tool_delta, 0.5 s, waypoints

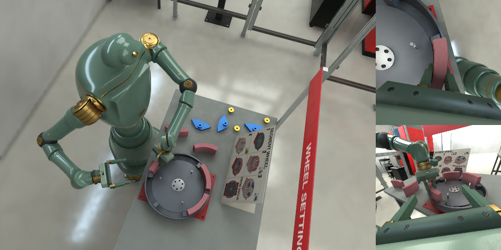R -225 1261 357, 96 14 26, 28 -13 -95, 110. L -72 1367 440, -26 93 -25, -69 0 73, 27. Base. Camera 2307, 6 90 44, 100 -6 0

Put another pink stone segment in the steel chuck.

R500500500 L499500500500500500517 B500500500
